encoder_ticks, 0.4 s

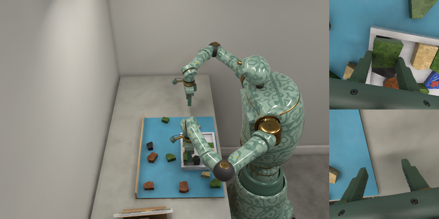R joints 118 57 -102 118 -115 105 22, 447 -252 105, 0 0 -100, 8 -100 0, 61. L joints 94 46 -79 115 129 -120 -74, 461 193 81, 0 0 -100, -5 -100 0, 42. Torso joints 256. Base. Camera 518 1443 1379, 4 -78 -62, -100 -2 -4
3386,2695,885,3394,741,3248,2302,61,3122,2573,1152,3351,3521,677,1206,42,256,0,0,2048

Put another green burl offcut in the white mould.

3386,2695,885,3394,741,3248,2302,61,3118,2573,1154,3359,3521,676,1191,39,256,0,0,2048
